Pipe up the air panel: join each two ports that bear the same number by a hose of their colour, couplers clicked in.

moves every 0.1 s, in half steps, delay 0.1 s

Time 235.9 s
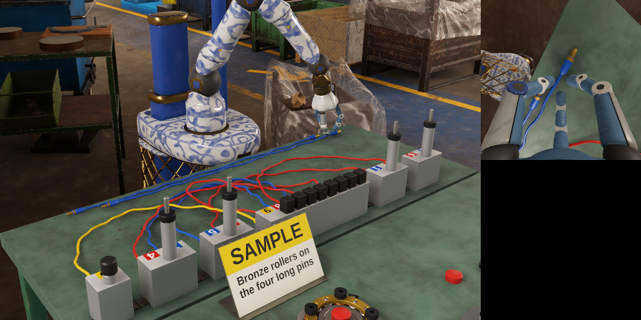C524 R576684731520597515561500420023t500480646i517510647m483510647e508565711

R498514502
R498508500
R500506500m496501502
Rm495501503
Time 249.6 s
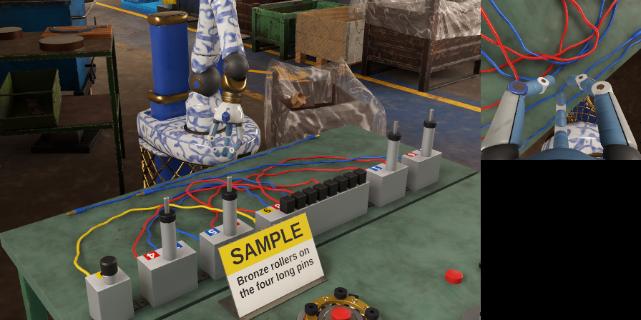C524 R486666640486597478420502560023t500480647i517510647m483510647e478555714

R397510474500522502500
R397512474500522502500
R399520474500524502500
R404528475500522502500
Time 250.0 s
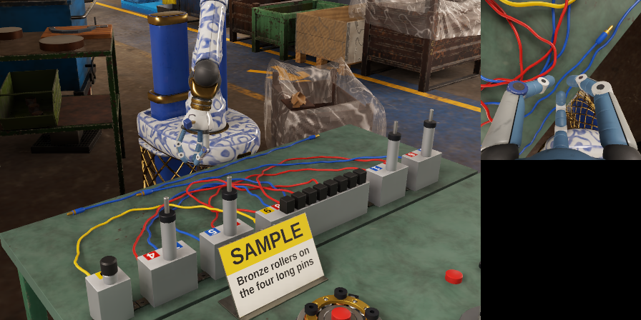C524 R460669634482597482433501574023t500480647i517510647m483510647e480556707

R425532482500516502500
R448532487500510502500
R473520494
hold
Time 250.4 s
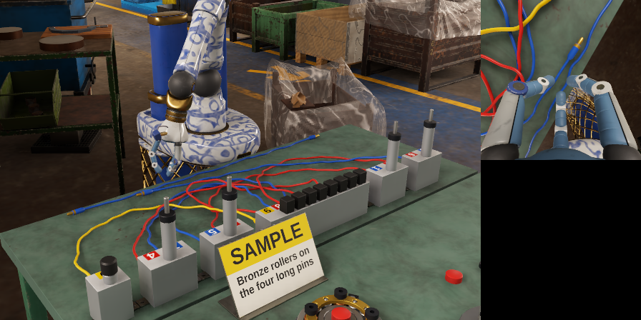C524 R444675630479597486443500582023t500480647i517510647m483510647e480561694

hold
hold
hold
hold
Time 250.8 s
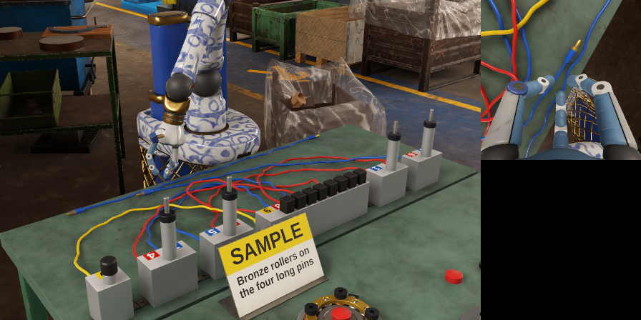C524 R442677629479597485444500583023t500480647i517510647m483510647e480561693

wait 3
R493506497489500495500
R487512492480500489500
R483514492478498487500
R485518494476498489500
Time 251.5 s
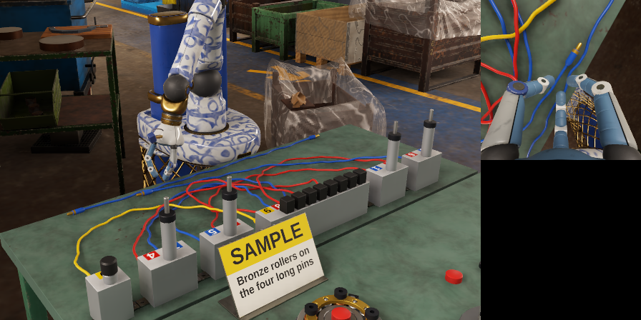C524 R440678628482596478444508582023t500480647i517510647m483510647e476561694

R489520495477498491500
R490522497479500491500
R492522499487500494500
R494522499
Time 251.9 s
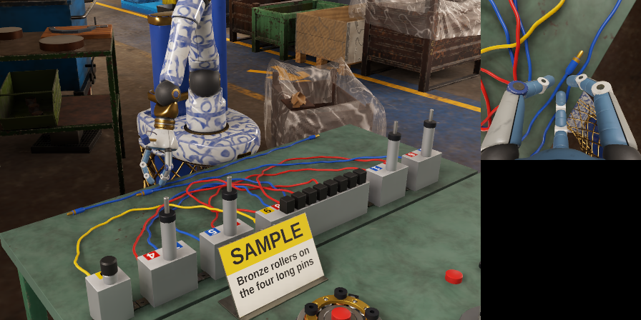C524 R438683627489592462444526579023t500480647i517510647m483510647e463560695

R492516497
R481504495
R479500495
R485500496
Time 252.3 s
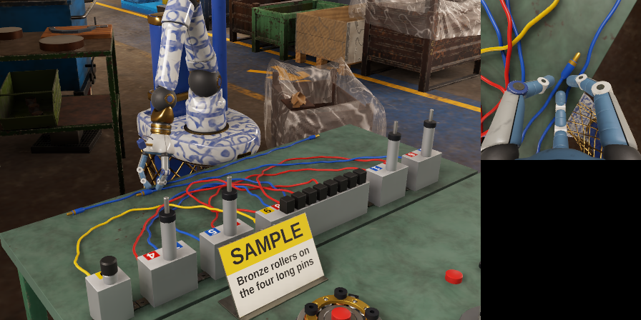C524 R436686626490591460444528578023t500480647i517510647m484509647e456561693

R502500500
R517502504
R516504502507502503500m499501500
R508504499515504506500m498501500
